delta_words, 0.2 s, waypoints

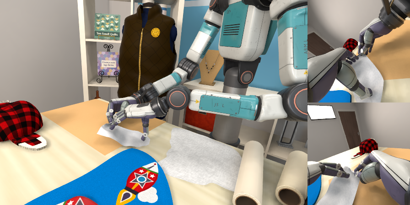R -137 298 629, -15 55 -82, -98 -22 4, 0, tips 15 46 121, 21 53 121, 3 50 124, -13 48 120, -28 50 106. L -70 309 585, -33 94 6, 92 33 -18, 93, tips 16 10 121, 22 -101 120, 4 -103 123, -13 -101 120, -28 -99 100. Camera 1122, 2 32 95, 100 -6 0

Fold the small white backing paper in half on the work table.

R right 2 near 1 tipleft 1t509540469i498476488m503484491r500501500l500500500 L right 1 down 7 near 1 tipright 3 close 40t501461501i499516503m500510501r500502500l500502501
